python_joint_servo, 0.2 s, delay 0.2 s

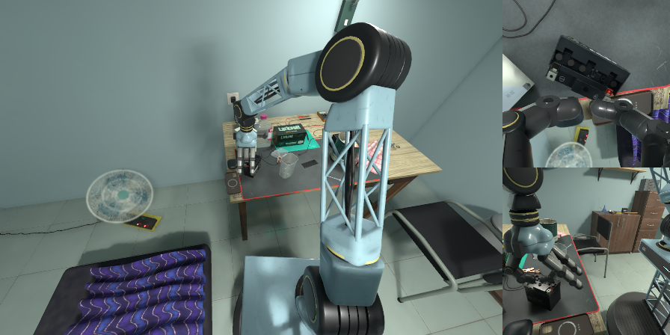R joints 0 32 30 101 -19 53 -142, 665 249 861, -3 0 -100, -100 0 3, 11, tips 0 -19 158, 30 124 157, 0 16 160, -30 125 157. Torso joints 348. Base. Head 2 48. Camera 19 206 1498, 67 2 -74, 3 -100 0
arm.servo_j([-0.003, 0.565, 0.516, 1.760, -0.324, 0.933, -2.486])
arm.gripper.move(0.011)
arm.move_thumb(0.000, -0.019, 0.158)
arm.move_index(0.030, 0.124, 0.157)
arm.move_middle(0.000, 0.016, 0.160)
arm.move_ring(-0.030, 0.125, 0.157)
torso.move(0.348)
base.move(0.000, 0.000, 0.000)
head.move(0.034, 0.839)

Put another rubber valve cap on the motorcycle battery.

arm.servo_j([0.040, 0.560, 0.542, 1.773, -0.290, 0.908, -2.526])
arm.move_thumb(0.000, -0.018, 0.158)
arm.move_index(0.030, 0.124, 0.158)
arm.move_middle(0.000, 0.015, 0.160)
head.move(0.035, 0.839)
